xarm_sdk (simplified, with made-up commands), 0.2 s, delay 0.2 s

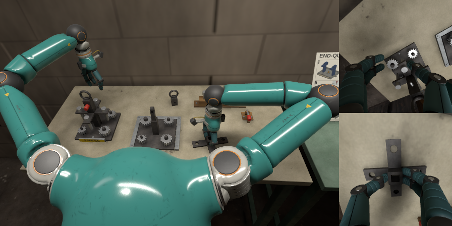R 360 -218 877, 2 0 -100, 98 20 2, 25, tips 0 -22 145, 12 21 147, -12 20 147. L 558 292 1016, 0 0 -100, -58 -81 0, 48, tips 0 33 145, 12 -32 147, -12 -32 147. Base. Camera -199 -137 1571, 71 10 -70, 7 -100 -7
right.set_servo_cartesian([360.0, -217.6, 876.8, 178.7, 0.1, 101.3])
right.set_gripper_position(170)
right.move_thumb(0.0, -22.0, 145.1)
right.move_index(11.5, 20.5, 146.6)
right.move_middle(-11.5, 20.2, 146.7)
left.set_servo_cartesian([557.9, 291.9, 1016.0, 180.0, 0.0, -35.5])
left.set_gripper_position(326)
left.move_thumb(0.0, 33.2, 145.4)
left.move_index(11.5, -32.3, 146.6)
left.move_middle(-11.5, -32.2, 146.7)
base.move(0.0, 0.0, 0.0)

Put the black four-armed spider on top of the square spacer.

right.set_servo_cartesian([359.7, -216.4, 907.8, 178.9, 0.1, 100.9])
right.set_gripper_position(64)
right.move_thumb(0.0, 1.1, 135.5)
right.move_index(11.5, 3.2, 139.9)
right.move_middle(-11.5, 1.8, 140.0)
left.set_servo_cartesian([557.8, 292.1, 1016.1, 180.0, 0.0, -35.5])
left.set_gripper_position(331)
left.move_thumb(0.0, 33.0, 145.4)
left.move_index(11.5, -32.5, 146.6)
left.move_middle(-11.5, -32.6, 146.7)
